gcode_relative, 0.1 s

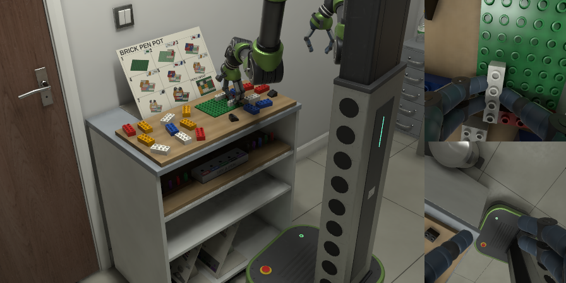R 286 -396 205, 0 0 -100, -87 -50 0, 46, tips 0 -32 145, 12 31 147, -12 31 147. L 470 -59 48, -13 2 -99, 99 -11 -13, 9, tips 0 12 144, 12 -14 146, -12 -15 146. Base. Camera -683 1331 930, 58 -63 -51, -75 -66 -3

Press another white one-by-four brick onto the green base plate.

T1 G91 G1 X0.0 Y0.0 Z0.0 A0.0 B0.0 C0.0 S46.1
T2 G91 G1 X-0.6 Y0.5 Z-2.0 A0.1 B0.2 C0.0 S0.0
